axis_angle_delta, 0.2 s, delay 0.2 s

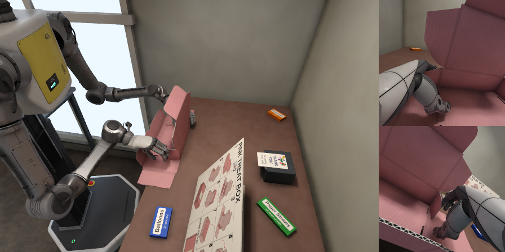R 466 -101 821, 46 -12 -88, 82 -32 48, 55, tips 13 15 134, 25 87 135, 7 86 135, -11 87 131. L 581 122 806, 7 -77 -63, -98 5 -18, 70, tips 13 -14 134, 25 -101 135, 7 -99 135, -12 -95 131. Base. Camera 553 -761 1551, 5 76 -65, 100 -8 -1

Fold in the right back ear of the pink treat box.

right position: 1.8 4.1 0.4; rotation: -0.28 -0.55 0.79 3.8; gripper: 5.4; thumb: 0.0 0.1 0.0; index: 0.1 -0.3 0.0; middle: 0.0 0.0 0.0; ring: 0.0 0.0 0.0
left position: -0.1 -0.1 -1.3; rotation: 0.13 -0.99 0.04 1.7; gripper: 8.0; thumb: -0.2 1.0 0.0; index: 0.0 0.1 0.0; middle: 0.0 0.1 0.0; ring: 0.0 0.0 0.0
base: 0.0 0.0 0.0
